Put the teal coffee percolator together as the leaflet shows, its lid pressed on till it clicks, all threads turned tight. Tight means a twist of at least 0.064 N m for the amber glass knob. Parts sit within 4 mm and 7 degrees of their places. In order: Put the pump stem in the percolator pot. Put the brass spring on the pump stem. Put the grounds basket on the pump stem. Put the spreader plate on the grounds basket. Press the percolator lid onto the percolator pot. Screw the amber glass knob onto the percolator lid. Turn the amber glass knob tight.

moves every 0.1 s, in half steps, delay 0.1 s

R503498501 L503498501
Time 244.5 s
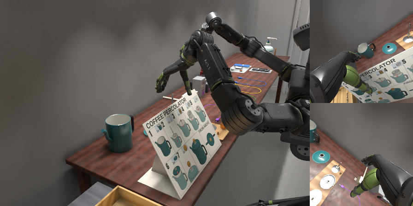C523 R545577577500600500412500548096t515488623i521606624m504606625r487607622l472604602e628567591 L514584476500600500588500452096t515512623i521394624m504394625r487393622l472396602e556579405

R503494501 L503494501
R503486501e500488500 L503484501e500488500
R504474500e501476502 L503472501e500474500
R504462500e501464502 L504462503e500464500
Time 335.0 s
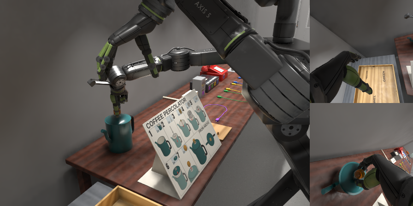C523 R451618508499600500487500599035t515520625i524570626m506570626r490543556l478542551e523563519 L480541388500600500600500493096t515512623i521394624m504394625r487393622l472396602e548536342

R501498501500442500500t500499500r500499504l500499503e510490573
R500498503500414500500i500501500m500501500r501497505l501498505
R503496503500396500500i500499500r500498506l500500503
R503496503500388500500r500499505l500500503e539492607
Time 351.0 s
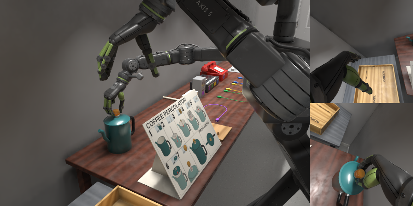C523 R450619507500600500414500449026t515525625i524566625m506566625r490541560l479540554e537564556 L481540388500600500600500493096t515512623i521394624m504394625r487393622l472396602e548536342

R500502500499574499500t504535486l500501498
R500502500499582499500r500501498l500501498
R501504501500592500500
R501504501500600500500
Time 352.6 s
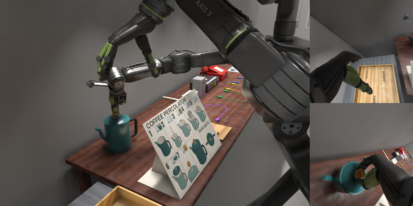C523 R449619508498600500488500599025t511526624i525565625m507567625r489543556l478542551e523565514 L481541388500600500600500493096t515512623i521394624m504394625r487393622l472396602e549535341

R503498503500504497500t502506499i499497499m499497499
R503498503t500499500i500502500m500501500
R504494501499502499500t499497500i501503500m500504500
R506470503499494499500t501494500i500507500m500507500r500500501l500500501
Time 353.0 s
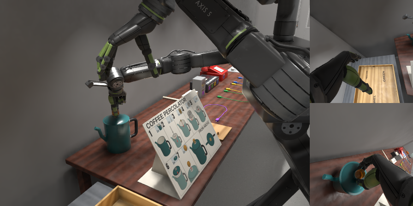C523 R448619508499600500489500599029t511524624i525567625m507568625r489543556l478542551e523565511 L480541388500600500600500493096t515512623i521394624m504394625r487393622l472396602e549535341

R509442503499482499500t503489499i499512500m500512499r500498503l501498504
R521430504500472500500t503492500i499509500m500508500r500499503l500499503e503464578
R535426504500466500500t503497500i499505500m500503500r500498506l500499504e509464589
R544432503499466499500r500500504e513470582
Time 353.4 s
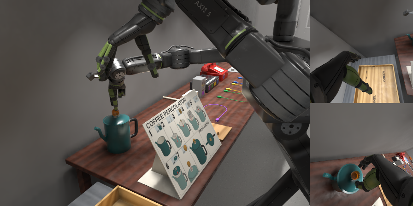C523 R451608508499600500474499597049t513514624i524578625m507579625r490542559l478541554e524558527 L480541388500600500600500493096t515512623i521394624m504394625r487393622l472396602e548536342

R542442502499468499500r500500504
R535464501500476500500r500500502l501500502
R518482501500488500500r500500502
R507494501r500500502
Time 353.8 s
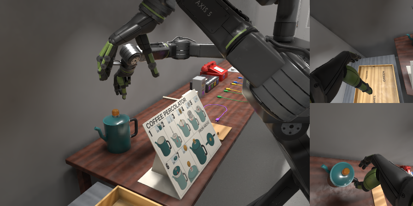C523 R459597508499600500455499589048t515515624i524578625m507578625r490541564l478540557e527555538 L481540388500600500600500493096t515512623i521394624m504394625r487393622l472396602e549535341

Rl500500501
Rr500499501l500500501
hold
Rr500499501
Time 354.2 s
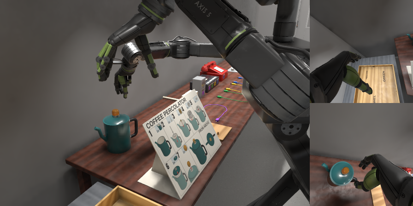C523 R459597508500600500454500589048t515515624i524578625m507578625r490540566l478540558e527555538 L480541388500600500600500493096t515512623i521394624m504394625r487393622l472396602e549535341

R503498506l501499501
hold
hold
R503498503
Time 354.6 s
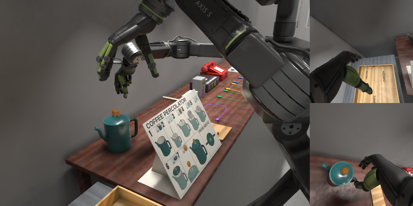C523 R459597508500600500454500589048t515515624i524578625m507578625r490540566l479539559e527555539 L481541388500600500600500493096t515512623i521394624m504394625r487393622l472396602e549535341

hold
hold
hold
hold
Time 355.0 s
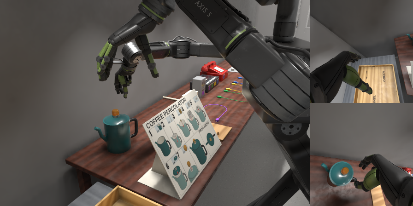C523 R459597508500600500454500589048t515515624i524578625m507578625r490540566l479539559e527555539 L481541388500600500600500493096t515512623i521394624m504394625r487393622l472396602e549535341

hold
hold
hold
hold
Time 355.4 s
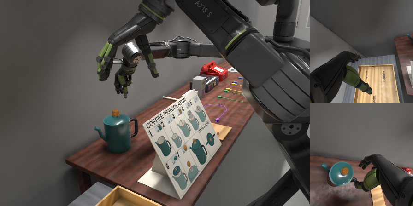C523 R459597508500600500454500589048t515515624i524578625m507578625r490540566l479539559e527555539 L481541388500600500600500493096t515512623i521394624m504394625r487393622l472396602e549535341

done
